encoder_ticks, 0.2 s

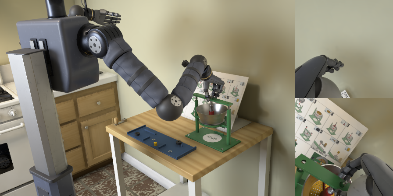R joints 6 44 2 107 32 -73 28, 522 -418 221, 5 6 -100, 96 -29 3, 20, tips 15 27 124, 23 62 126, 6 63 125, -10 43 56, -22 41 51. L joints 57 37 -27 138 32 -91 133, 516 115 611, 59 -79 -19, -77 -62 16, 96, tips 15 12 123, 21 -106 124, 4 -106 125, -13 -107 122, -28 -104 102. Torso joints 916. Base. Camera -670 -989 693, 74 59 -33, 60 -80 -8
2112,2546,2075,3264,2412,1218,2372,20,15,27,124,23,62,126,6,63,125,-10,43,56,-22,41,51,2692,2474,1737,3624,2415,1015,3566,96,15,12,123,21,-106,124,4,-106,125,-13,-107,122,-28,-104,102,916,0,0,2048

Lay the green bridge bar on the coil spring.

2108,2538,2069,3243,2406,1238,2365,6,18,49,117,21,49,121,6,55,121,-10,42,56,-21,40,52,2695,2470,1731,3618,2411,1016,3565,96,15,12,123,21,-106,124,4,-106,125,-13,-107,122,-28,-104,102,916,0,0,2048
